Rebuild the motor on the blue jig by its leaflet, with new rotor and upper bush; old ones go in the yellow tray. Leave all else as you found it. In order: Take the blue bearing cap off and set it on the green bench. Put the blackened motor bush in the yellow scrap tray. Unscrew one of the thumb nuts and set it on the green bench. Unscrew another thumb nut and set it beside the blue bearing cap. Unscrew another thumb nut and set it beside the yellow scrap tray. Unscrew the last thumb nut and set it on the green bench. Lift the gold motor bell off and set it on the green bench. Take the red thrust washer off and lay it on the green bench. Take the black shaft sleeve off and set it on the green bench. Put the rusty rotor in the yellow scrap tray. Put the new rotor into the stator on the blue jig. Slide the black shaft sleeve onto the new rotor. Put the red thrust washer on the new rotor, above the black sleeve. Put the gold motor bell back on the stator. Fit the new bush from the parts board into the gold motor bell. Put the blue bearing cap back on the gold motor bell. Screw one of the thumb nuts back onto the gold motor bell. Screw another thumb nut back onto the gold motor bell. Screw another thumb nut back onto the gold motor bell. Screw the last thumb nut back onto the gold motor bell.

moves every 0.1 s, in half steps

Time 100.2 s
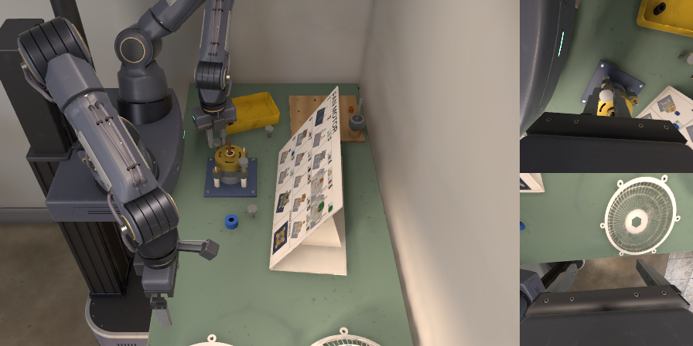C547 R456710371500600500500500400110e415614426 L468745511500600500592500539024e476638571

L498500502500428500500
L498500502500402500500
L498500502500388500500
L498500502500382500500
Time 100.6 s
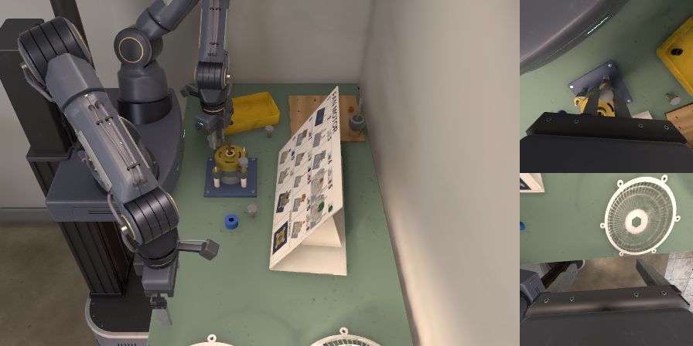C547 R456710371500600500500500400110e415614426 L468745511500600500547500588024e472633568

L498500502500382500500
L498500502500378500500
L498500502500380500500
L498500502500380500500
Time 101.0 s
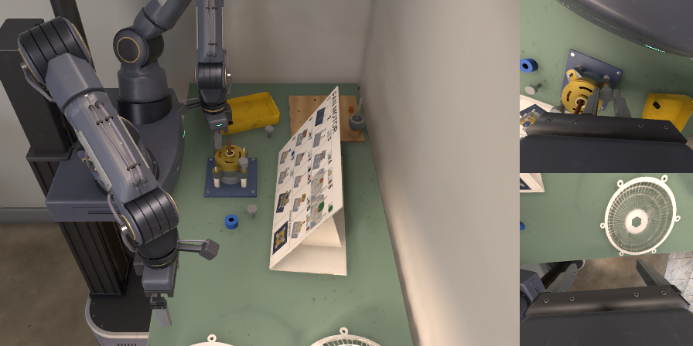C547 R456710371500600500500500400110e415614426 L468745511500600500461500592024e467628562

L498500502500380500500
L498500502500380500500
L498500502500380500500
L498500502500382500500
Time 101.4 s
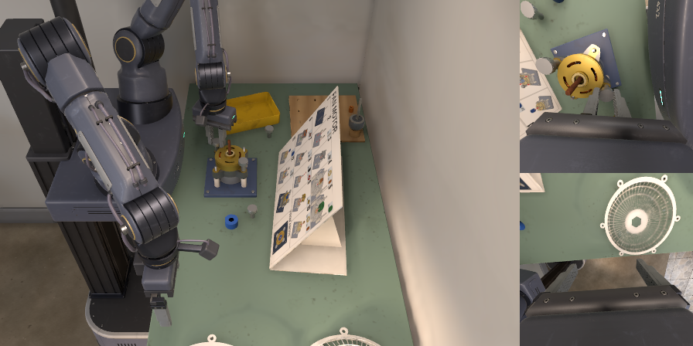C547 R456710371500600500500500400110e415614426 L468745511500600500404500527024e461623556

L498500502500380500500
L498500502500380500500
L498500502500380500500
L498500502500382500500
